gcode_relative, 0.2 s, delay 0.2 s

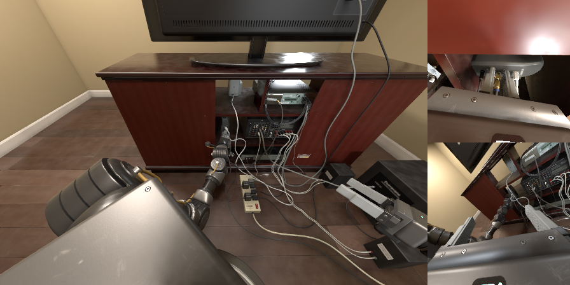R 493 -47 488, 25 97 -7, 87 -25 -43, 110. L 667 514 254, 81 58 -12, 24 -14 96, 18. Head 45 41. Camera 110 59 812, 53 53 -66, 70 -71 0

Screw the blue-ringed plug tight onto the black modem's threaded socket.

T2 G91 G1 X0.7 Y0.4 Z-4.1 A-11.2 B-19.4 C1.5 S18.2
